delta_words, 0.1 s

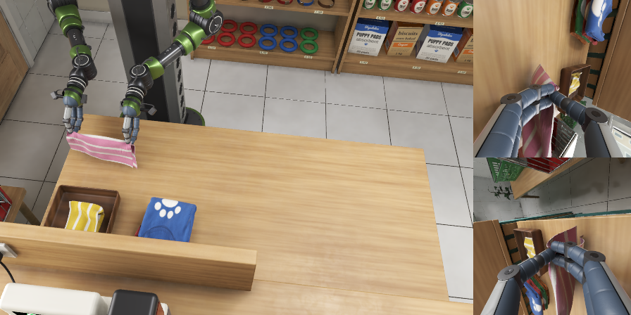R -542 1238 932, -11 69 -71, 11 72 69, 0, tips 0 -4 141, 12 7 144, -12 7 144. L -336 1243 897, -11 67 -73, -11 -74 -66, 0, tips 0 5 142, 12 -5 144, -12 -7 144. Base. Camera 1356, 3 83 56, 100 -4 0

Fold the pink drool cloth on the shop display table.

R right 1 down 4 away 4t500512494i500490496m500489495 L right 1 down 5 away 4 tipnear 1t500488494i500510495m500510495 B500500500
